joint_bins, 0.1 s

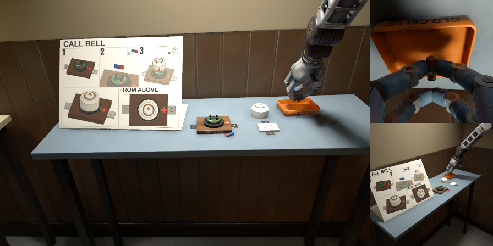R joints 1 51 87 6 17 -101, 987 -9 63, 42 2 -91, -8 100 -1, 3, tips 18 -9 146, 18 10 146, -18 5 145, -18 -4 145. Torso joints 478. Camera 121 320 456, 86 6 -50, 4 -100 -5

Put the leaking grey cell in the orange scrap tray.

128 129 128 127 126 129 0 128 128 128 128 128 128 128 128 128 128 128 128 128
